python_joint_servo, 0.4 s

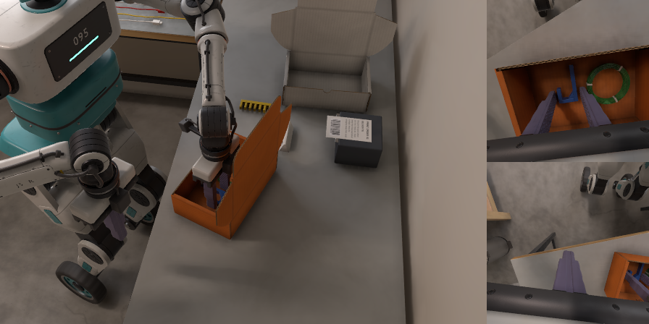R joints 109 59 -97 104 102 -97 46, 440 -297 142, -1 0 -100, 0 100 0, 0. L joints 98 -6 -111 56 109 -77 58, 524 -49 22, 0 0 -100, 1 100 0, 50. Torso joints 341. Base. Camera 914 -643 1040, -30 55 -78, 88 48 0
right.servo_j([1.899, 1.023, -1.685, 1.817, 1.781, -1.696, 0.802])
right.gripper.move(0.000)
left.servo_j([1.711, -0.100, -1.929, 0.981, 1.906, -1.348, 1.009])
left.gripper.move(0.050)
torso.move(0.341)
base.move(0.000, 0.000, 0.000)

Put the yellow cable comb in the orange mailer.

right.servo_j([1.899, 1.021, -1.685, 1.815, 1.782, -1.698, 0.802])
left.servo_j([1.879, 0.029, -1.871, 1.128, 1.975, -1.458, 1.058])
left.gripper.move(0.054)
